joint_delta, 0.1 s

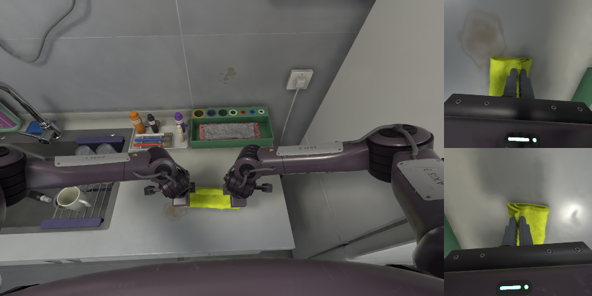R joints 64 25 -107 94 -54 -40 61, 420 -64 45, 27 0 -96, -96 -1 -27, 4. L joints 63 34 -106 97 -51 -39 55, 431 113 45, 28 0 -96, 96 1 28, 4. Torso joints 869. Base. Camera 127 -2 768, 56 -3 -83, -5 -100 0

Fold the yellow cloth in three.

R489500486510523468499501 L490506485514532469491501 B500500500
